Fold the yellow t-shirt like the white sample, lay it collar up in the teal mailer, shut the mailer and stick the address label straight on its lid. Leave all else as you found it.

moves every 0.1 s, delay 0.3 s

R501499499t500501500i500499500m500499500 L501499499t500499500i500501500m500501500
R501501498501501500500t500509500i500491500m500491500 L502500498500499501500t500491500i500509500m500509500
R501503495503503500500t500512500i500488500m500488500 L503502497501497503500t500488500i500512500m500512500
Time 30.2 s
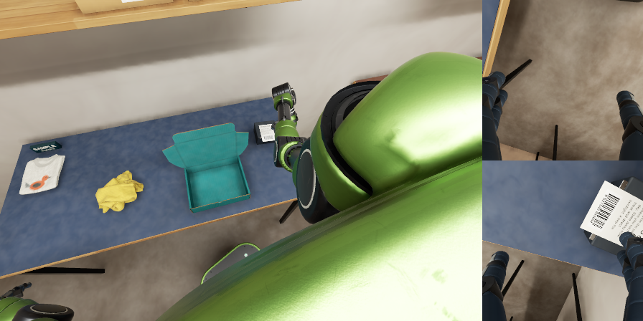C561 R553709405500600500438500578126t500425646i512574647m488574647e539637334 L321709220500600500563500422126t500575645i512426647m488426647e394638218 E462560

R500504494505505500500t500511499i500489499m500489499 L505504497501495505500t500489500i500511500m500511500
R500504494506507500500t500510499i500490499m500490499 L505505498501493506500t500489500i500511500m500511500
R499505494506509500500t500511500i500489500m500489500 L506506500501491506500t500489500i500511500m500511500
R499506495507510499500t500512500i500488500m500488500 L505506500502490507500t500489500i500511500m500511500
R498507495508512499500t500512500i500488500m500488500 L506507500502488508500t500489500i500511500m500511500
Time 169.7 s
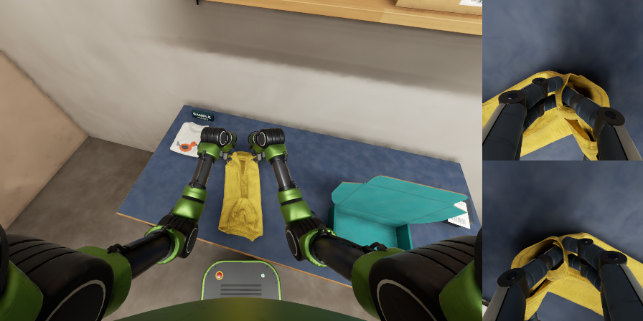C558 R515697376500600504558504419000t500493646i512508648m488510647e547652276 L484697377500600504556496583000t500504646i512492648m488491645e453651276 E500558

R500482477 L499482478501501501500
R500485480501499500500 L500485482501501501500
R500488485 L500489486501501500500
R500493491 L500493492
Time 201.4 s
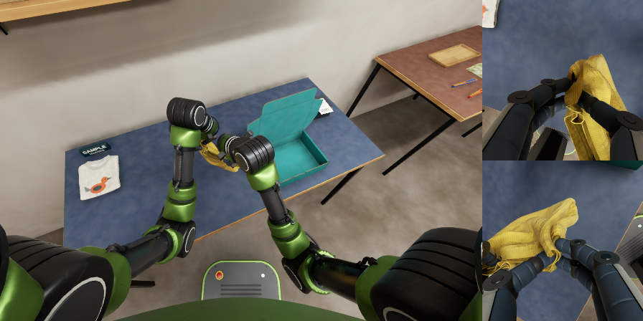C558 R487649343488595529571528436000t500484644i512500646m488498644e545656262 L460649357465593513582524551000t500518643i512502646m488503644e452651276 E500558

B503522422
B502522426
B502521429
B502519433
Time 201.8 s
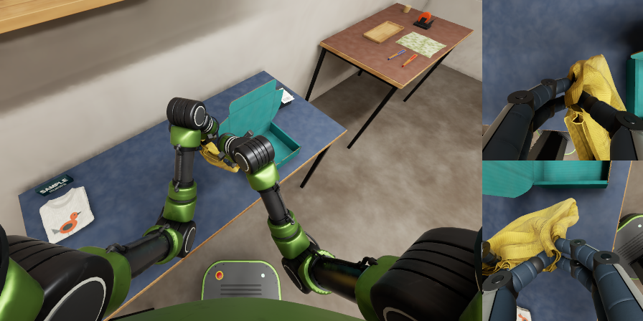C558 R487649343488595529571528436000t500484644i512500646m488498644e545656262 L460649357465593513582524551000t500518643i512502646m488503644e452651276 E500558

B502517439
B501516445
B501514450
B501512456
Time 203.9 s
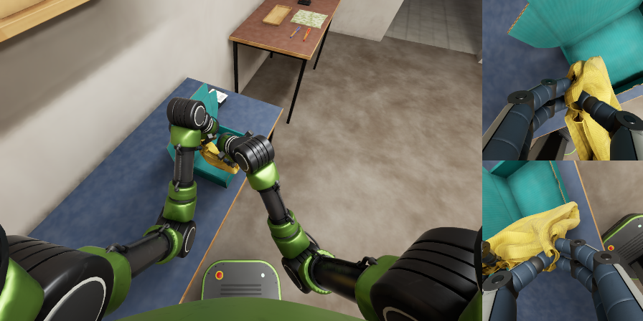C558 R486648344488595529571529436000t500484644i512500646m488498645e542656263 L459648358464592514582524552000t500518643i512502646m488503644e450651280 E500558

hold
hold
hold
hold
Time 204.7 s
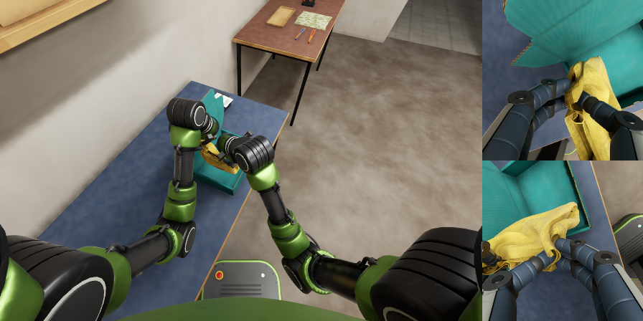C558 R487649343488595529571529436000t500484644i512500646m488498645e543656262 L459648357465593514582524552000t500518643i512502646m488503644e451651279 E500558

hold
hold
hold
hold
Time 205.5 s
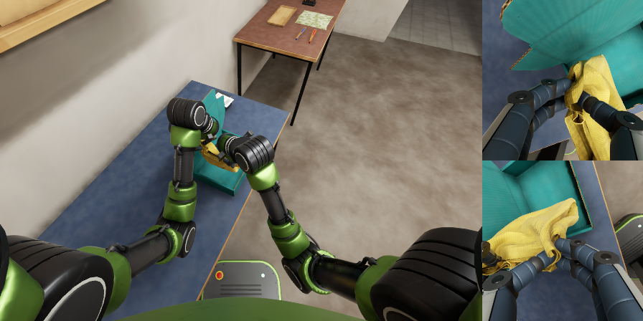C558 R487649343488595529571528436000t500484644i512500646m488498645e544656261 L460649357465593513582524551000t500518643i512502646m488503644e452651278 E500558

R500513503490496505500 L499513502495498503500
R499514503490495505500 L499513502495498503500
R499514503490495505500 L498513502495498503500
R499513503490495506500 L498513501494498503500
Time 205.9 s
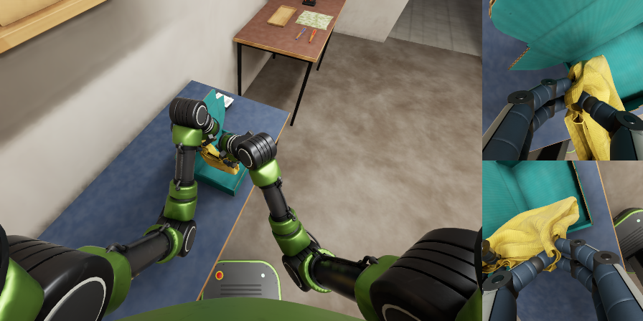C558 R487651343484596522572527436000t500484644i512500646m488498645e545656262 L459651357463593509581527551000t500518643i512502646m488503644e452651278 E500558

R499513503490496506500 L498514501494498503500
R499513502489495506500 L498514501494498503500
R499514502489495506500 L498514501494499503500
R499514503490495506500 L498514502494499503500
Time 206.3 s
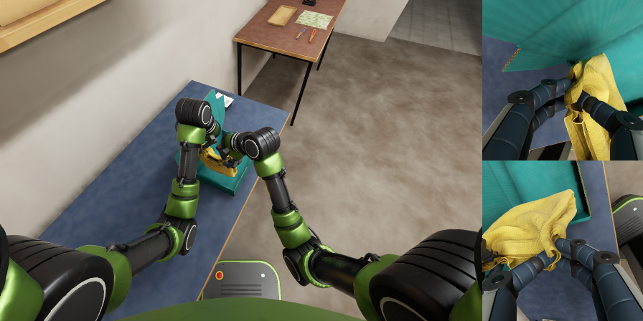C558 R486656344477597508575523438000t500484644i512500646m488498645e545655265 L458656357460591502579534551000t500518643i512502646m488503644e453650279 E500558

R499513503490496505500t500515494 L498513502494498503500
R499512503491496505500 L498512502495498503500
R499511502492496504500 L499510501496499503500
R499508501494497504500 L499508500497499502500
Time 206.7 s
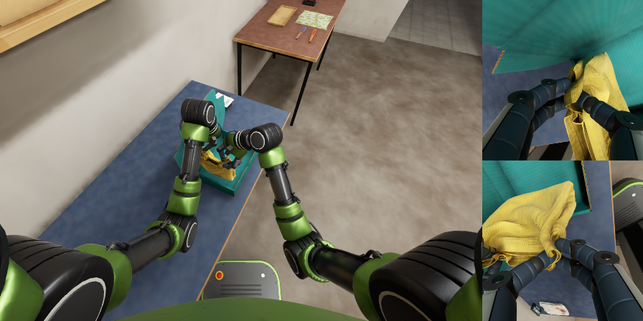C558 R485662345470595494577520439000t500484644i512500646m488498645e545654268 L458662358457590494577541550000t500518643i512502646m488503644e453650281 E500558

R500504500496498502500
L500502499
L500500499
hold
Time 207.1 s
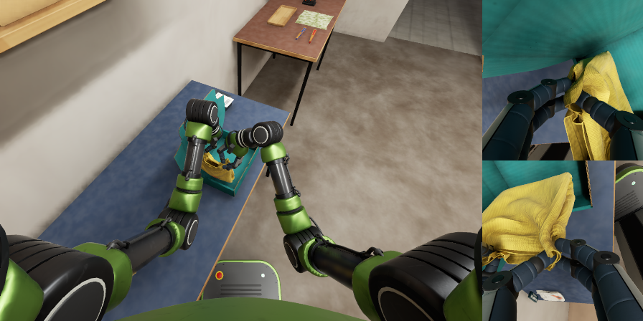C558 R485666346466592482579518441000t500484644i512500646m488498645e545653271 L457666359454588487574546548000t500517643i512502646m488503644e454649282 E500558

hold
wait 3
R499503496 L499503496
R499508494 L499507494
R499514493 L499514493
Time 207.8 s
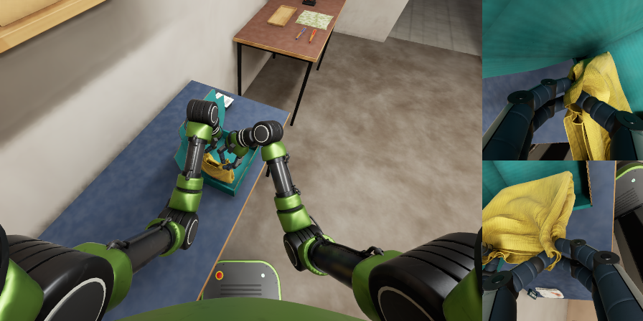C558 R485666346465592480579517441000t500484644i512500646m488498645e545653272 L457666359454588487574546549000t500517643i512502646m488503644e454649282 E500558

R500517495500501500500 L500517496
R503516503499502500500 L503517503
R507514512498503499500 L506514511
R510510518497503499500 L509509518
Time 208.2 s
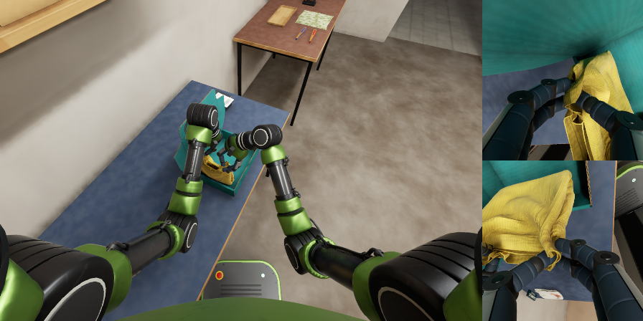C558 R485670345465592481579517441000t500484644i512500646m488498645e546654270 L457669357454588487574546549000t500517643i512502646m488503644e453650280 E500558

R511507521497503499500 L511507521
R511505521497504499500 L511506521500500500500
R511505521497504498500 L511506521
R510506520497505498500 L511505520500500500500
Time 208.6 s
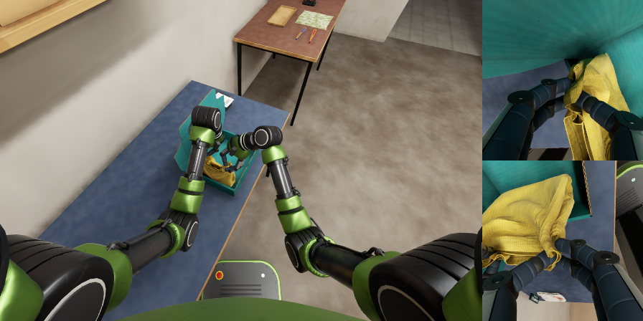C558 R487675349465591479577515438000t500484644i512500646m488498645e546654271 L459674362454587486574547548000t500517643i512502646m488503644e454649281 E500558

R510506520496505497500 L510505520
R510506520496505498500 L510506520500500501500
R510505520496504498500 L509506520
R508504517497503498500 L508505517
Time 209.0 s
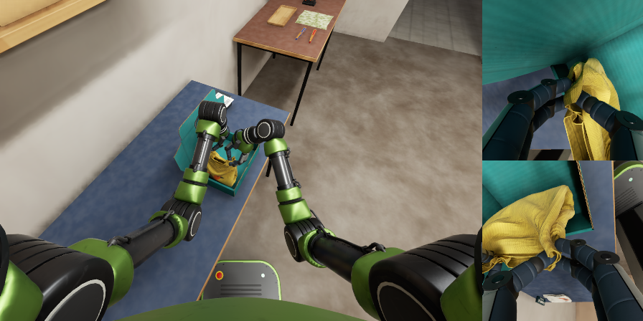C558 R490677356466591477574511434000t500484644i512500646m488498645e546652277 L462677369453587486574547548000t500517643i512502646m488503644e456646288 E500558

R506503513498503498500 L506503512500500500500
L503501507
R502500502
hold
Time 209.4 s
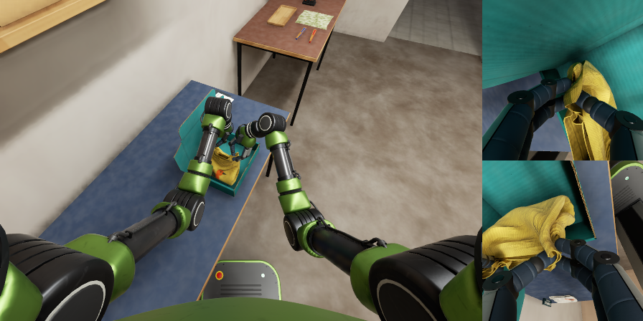C558 R493679363467591474571505430000t500484644i512500646m488498645e545649283 L465679376453587485573548548000t500517643i512502646m488503644e458642293 E500558

hold
L500499499
hold
hold
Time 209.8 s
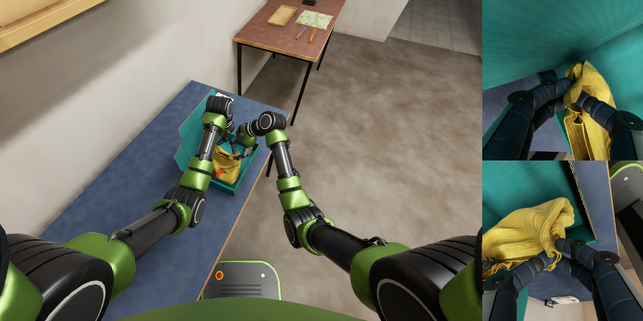C558 R494679365468591474570505429000t500484644i512500646m488498645e545648285 L466679378453587485573548548000t500517643i512502646m488503644e459641295 E500558

R501501501 L501500501
R502503504499502499500 L502502504
R504506508498503498500 L504506508
R506509512498504497500 L505509512501500499500
R507512514497505497500 L506513514
R507514514497505496500 L506514515502501499500
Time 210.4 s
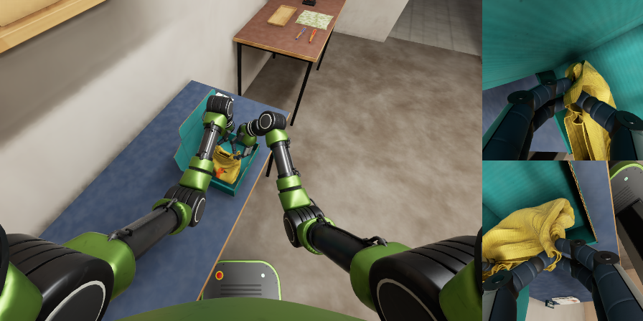C558 R495680367468591474569503428000t500484644i512500646m488498645e545648286 L467680380453587485573548548000t500517643i512502646m488503644e459640297 E500558

R507515514497505496500 L506515515
R507516513498505496500 L506516514502501499500
R507516513498505496500 L506516513
R506517513498505496500 L505517512503501499500
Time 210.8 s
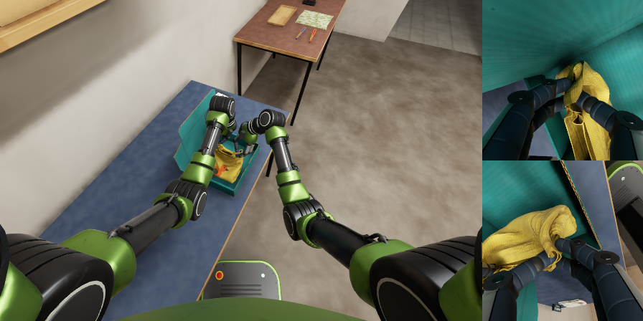C558 R497685371470591472565498424000t500484644i512500646m488498645e545646289 L468685384453587486574547548000t500517643i512502646m488503644e460637299 E500558

R506518512498505496500 L505518511503501499500
R505519511498504497500 L505519511503501498500
R505520509498504497500 L505520510502501498500
R505519510499504497500 L504520509503501498500
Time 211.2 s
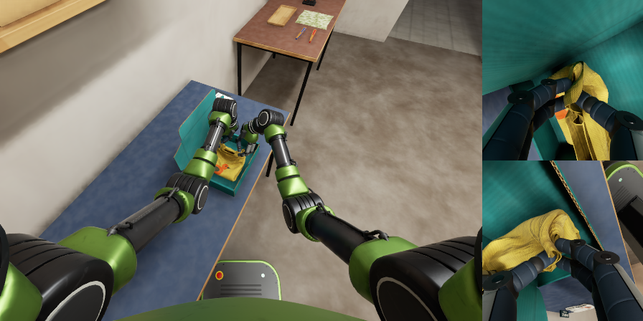C558 R499691376473592471560493421000t500484644i512500646m488498645e544643293 L470691389454588489575545549000t500517643i512502646m488503644e461634303 E500558

R505519509499504496500 L503519508
R504519508499504497500 L503519507503501499500
R503516506499503497500 L503515506
R503513504499502498500 L502513504502501499500
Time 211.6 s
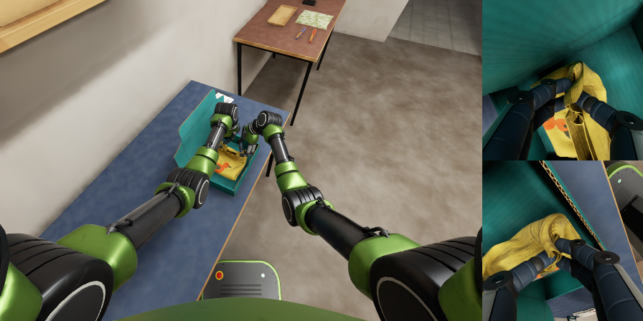C558 R501699381475592470555488418000t500484644i512500646m488498645e543640298 L472699394456589492576542549000t500517643i512502646m488503644e462631306 E500558

R502507502 L501508502
R501504500500501499500
hold
hold
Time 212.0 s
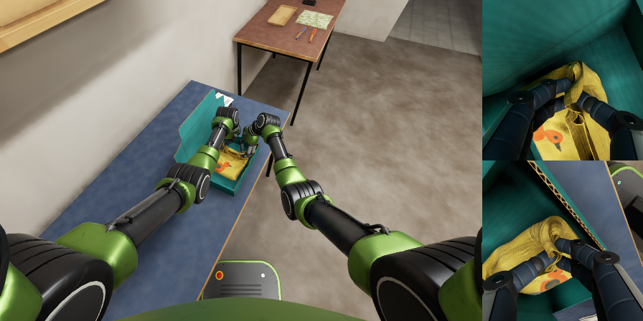C558 R502704383477592469553486416000t500484644i512500646m488498645e543638301 L473704396456590494577541549000t500517643i512502646m488503644e462629308 E500558

hold
hold
hold
hold
hold
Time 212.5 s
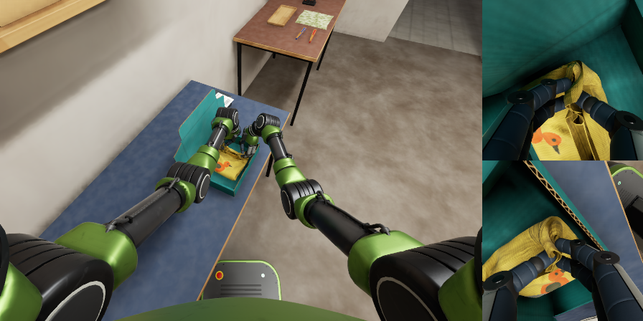C558 R502705383477592470552485416000t500484644i512500646m488498645e543638301 L473705396457590494577540549000t500518643i512502646m488503644e462628309 E500558

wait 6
R501499502 L501499502501501500500
R503499506501500499500 L503499506502501499500
R504499510502500498500 L504499509503501498500
R505499512503500498500 L505499511504500498500
R505499512503500498500 L505499511505501498500
R505499511503500498500 L506498511505501498500
R505499511503500498500 L505499509504501498500
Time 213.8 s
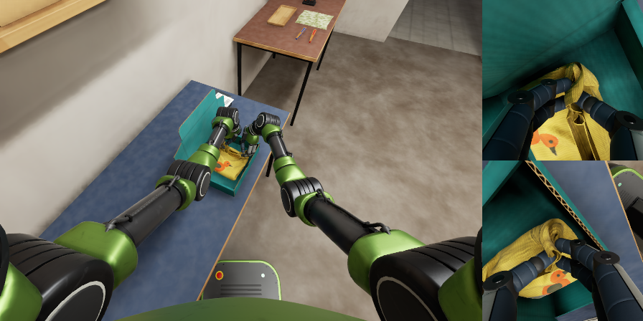C558 R503705385478593471552486416000t500484644i512500646m488498645e543636303 L474705398458590496578539549000t500518643i512502646m488503644e463627310 E500558

R504499509502500498500 L504499508503501498500
R503499505t500510496i500494496m500497497 L503499505t500490497i500505496m500502498
Rt500502500i500508500m500511501 Lt500497500i500490499m500488501
Rt500496502i500518501m500520502 L500499499501500500500t500502502i500481501m500480503
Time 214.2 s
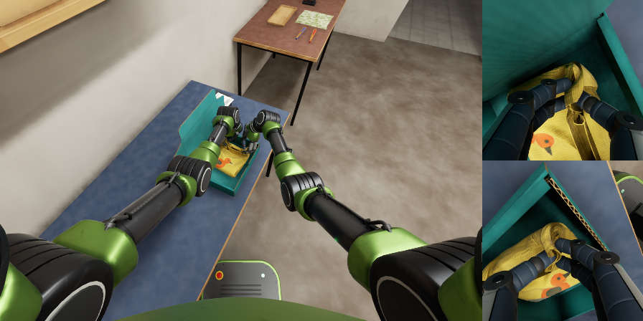C558 R504705390480594474552487415000t500484644i512500646m488498645e542634306 L476705403460591501579534550000t500518643i512502646m488503644e464624312 E500558

Rt500494502i500518500m500520502 Lt500504503i500481501m500480503
Rt500494502i500514500 Lt500505502i500486501
Rt500498500i500506500m500505500 Lt500502501i500494500m500495500
Rm500501500 Li500499500
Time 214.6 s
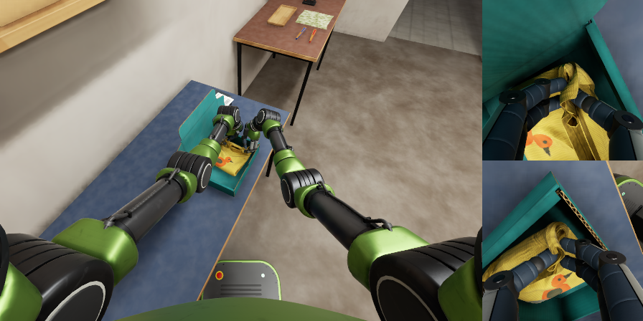C559 R505705391481595474552488415006t500484644i512508646m488507645e542632307 L477705404461592503580533550006t500516644i512493646m488493645e464622313 E500558

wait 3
Ri500501501
hold
hold
R500499499501500500500
R502498502502500500500 L501497501502500499500
R503497505504500499500 L503496505504501498500
R505492508507501499500 L505492507506501497500
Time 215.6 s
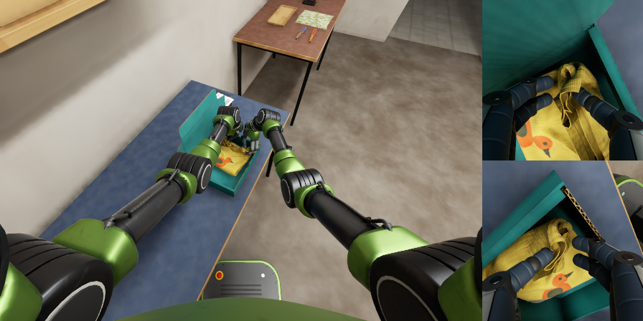C558 R505705391481595474552487415022t500480645i512520647m488519646e542632307 L477705405461592503580533551022t500521646i512481647m488481646e464623313 E500558

R505488508509500499500 L506488507507501497500
R505484506511498499500i500499499 L506484504506501497500
R504482501513495498500 L505481501504501497500
R504480498513493497500 L505480499503501497500
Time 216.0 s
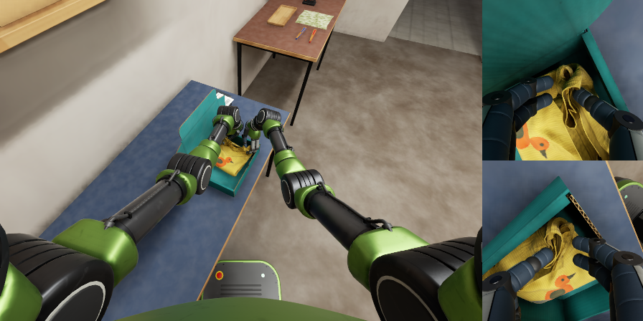C559 R506704393482596478551491415022t500480645i512520647m488519646e542633306 L478704406462592507581529551022t500521646i512481647m488481646e464624312 E500558

R504480496512492497500 L505480498502501497500
R505480496511493497500 L505481496
R505482496509494498500 L506481496500500498500
R504483497508495498500 L505483496500500498500
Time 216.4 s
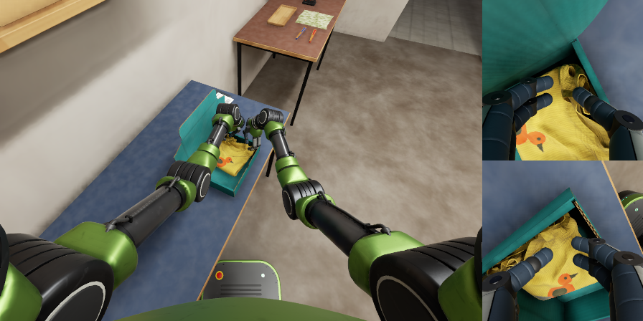C558 R508698395484598492555502417022t500480645i512519646m488519646e544639300 L480698408466593513582523552022t500520646i512481647m488481646e463628309 E500558

R503487497506496499500 L504486497
R502491497 L502491498
R501496498
R500498499500499500500 L500498499
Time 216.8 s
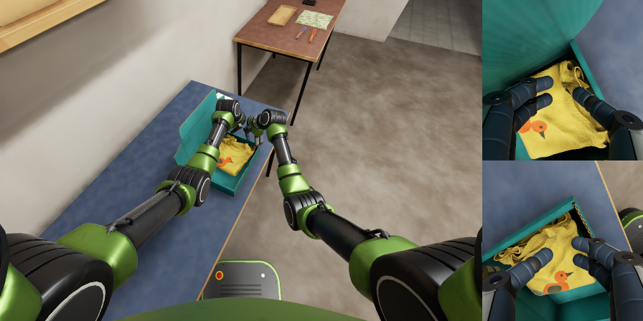C558 R509692395487599503562511422022t500480645i512519646m488519646e545643294 L482692407468594514583520552022t500520646i512481647m488481646e463630307 E500558

hold
hold
R500499499
hold
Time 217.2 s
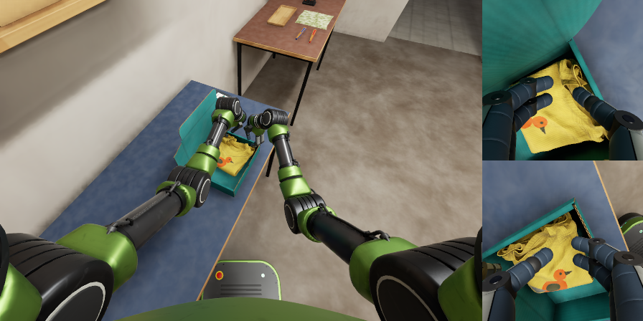C558 R510690394487599506564513424022t500480645i512519646m488519646e545644293 L483690407469594514583520552022t500520646i512481647m488481646e463630306 E500558

hold
L499499498
hold
R500498499
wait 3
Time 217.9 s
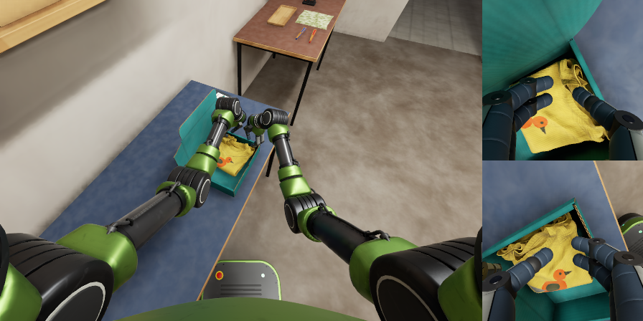C558 R510690394487599506564512424022t500480645i512519646m488519646e545644293 L483690407469594514583520552022t500520646i512481647m488481646e463631306 E500558

R498499496t500491500i500510500m500509500 L497495492
R497500493500500499500t500486500i500514500m500514500 L494492485500499499500
R495500489 L490488476500499498500
R493499486500500498500 L488485470500499498500
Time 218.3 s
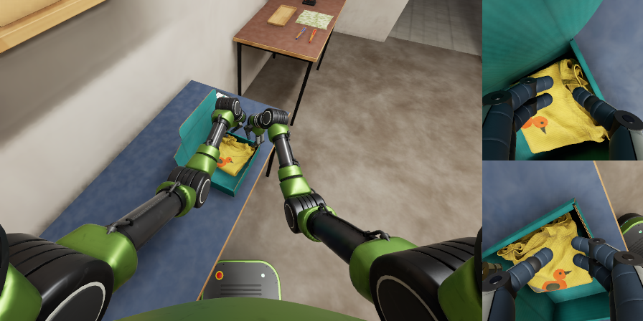C558 R510690394487599506564512424023t500479645i512519646m488519646e545644293 L483690407469594514583520552022t500520646i512481647m488481646e463631306 E500558

R491499484 L485483463500498498500
R490499483499500498500 L483481459499498498500
R490499483 L482482455499498497500
R489499483499500498500 L482483454499498497500
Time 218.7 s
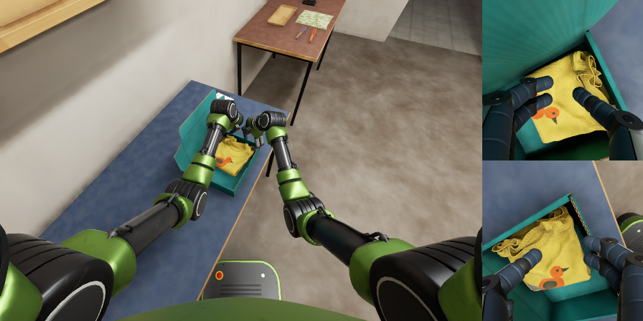C558 R508690390489599506564511424049t500466645i512532646m488533647e545646290 L479685397471595514583518553022t500520646i512481647m488481646e459640296 E500558

R489500483499500498500 L481485453499498497500
R487500484499500498500 L482486453499498497500
R485502485498500497500 L481487453499498496500
R481504487498499497500 L481488452499497495500
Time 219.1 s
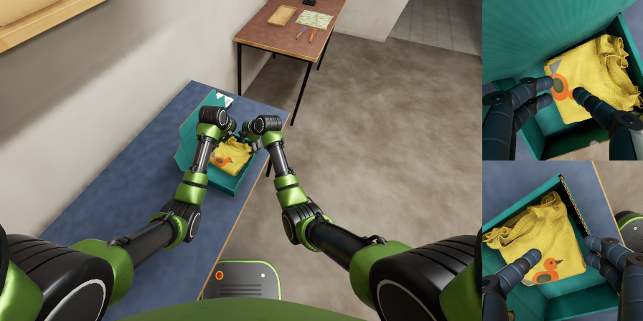C558 R505690385491599505564509424050t500466645i512533646m488533647e544647287 L474680383474596513582515555022t500520646i512481647m488481646e455646287 E500558

R476507489499499497500 L482489452499497495500
R472510491499499498500 L482489452500497495500
R471513493499499497500 L482490452500498495500
R470515494499498497500 L482491451500498494500
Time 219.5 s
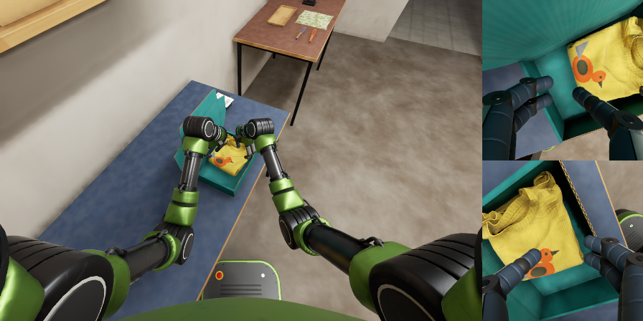C558 R499691380494600502565506424050t500466645i512533646m488533647e542648285 L467675366479597512582510557022t500520646i512481647m488481646e451653273 E500558

R473517496499498497500 L482493451500498493500
R476519497499498497500 L483495451500497493500
R481521499 L483497451501497494500
R486524499 L483499452501497495500
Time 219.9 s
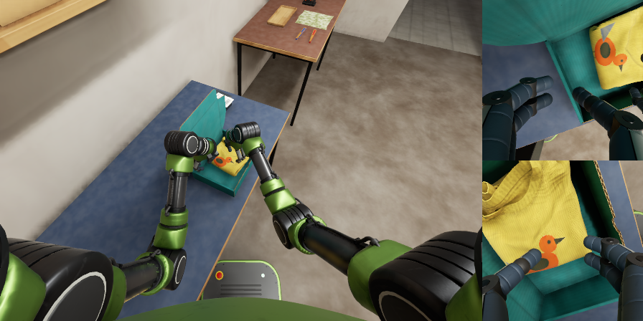C558 R489696378498600501566502425050t500466645i512533646m488533647e538647285 L462672349486598512581504559022t500520646i512481647m488481646e447657258 E500558

R491525500 L485499455502497495500
R494526499 L487499459502497495500
R496524499 L490499467502498496500
R498520499 L493500476501498497500
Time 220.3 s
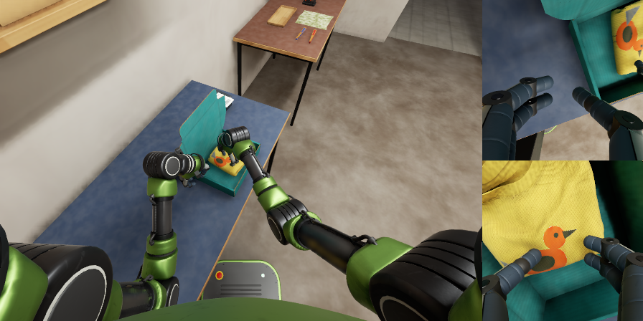C558 R482705378501600500567500426050t500466645i512533646m488533647e533644288 L455671331494599514578496562022t500520646i512481647m488481646e446658236 E500558

R499513500 L496500486501499498500
hold
hold
Rt500500501
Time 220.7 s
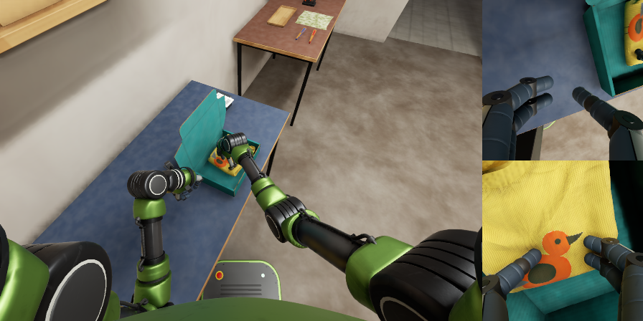C558 R481712378500600500567500426050t500466645i512533646m488533647e532644289 L452671322498599516577491564022t500520646i512481647m488481646e447656226 E500558

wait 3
R501500499t500499500 L501500499
hold
hold
R500500496 L501500499
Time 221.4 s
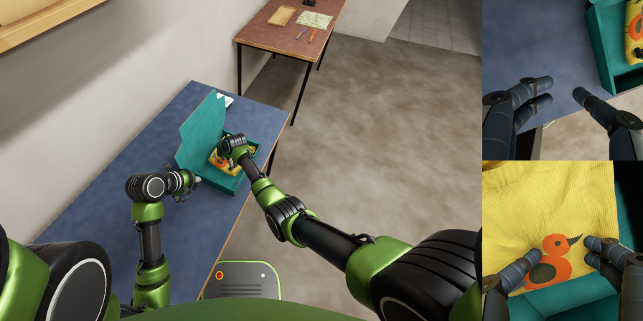C558 R481713378500600500567500426050t500466646i512533646m488533647e532643289 L452671321498599516576491564022t500520646i512481647m488481646e447656224 E500558

R498500493
R496500489
R495499487
R494499486
R494500486
R494499486
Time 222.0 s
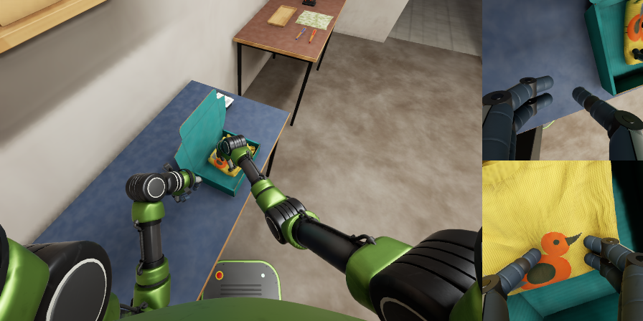C558 R480713376500600500567500426050t500465646i512533646m488533646e532644288 L452671321498599516576491564022t500520646i512481647m488481646e447656223 E500558

R494499485
R494500485
R494500486
R494499488t500501499
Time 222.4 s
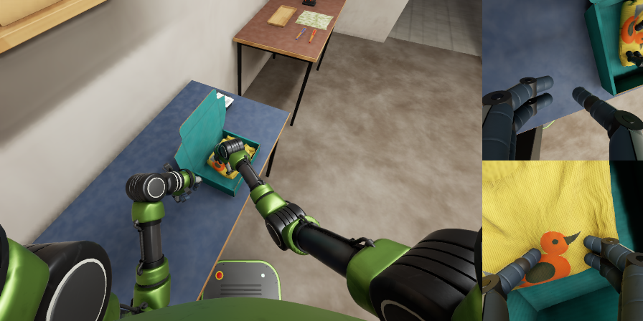C558 R478713372500600500567500426050t500465646i512533646m488533646e533646284 L452671321498599516576491564022t500520646i512481647m488481646e447656223 E500558

R496500490
R498500494
hold
R500499498
